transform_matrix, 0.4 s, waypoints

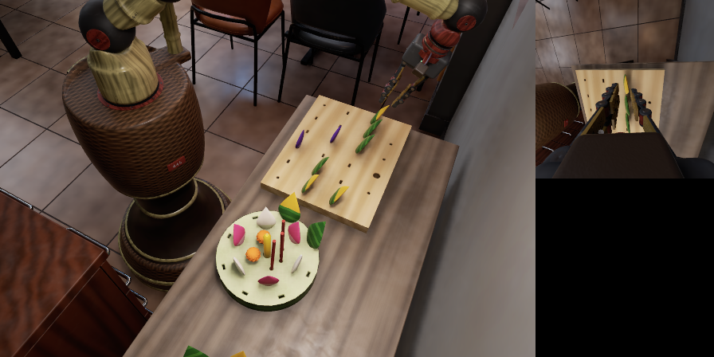R 559 501 952, -29 -10 -95, 89 33 -31, 23. Base. Camera 935 -266 1640, -46 39 -80, 66 75 -1
matrix: -0.346 0.892 -0.291 0.559 0.938 0.330 -0.102 0.501 0.005 -0.309 -0.951 0.952; gripper: 0.023
base: 0.000 0.000 0.000

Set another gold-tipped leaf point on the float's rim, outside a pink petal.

matrix: -0.353 0.888 -0.294 0.538 0.936 0.336 -0.107 0.493 0.003 -0.313 -0.950 0.878
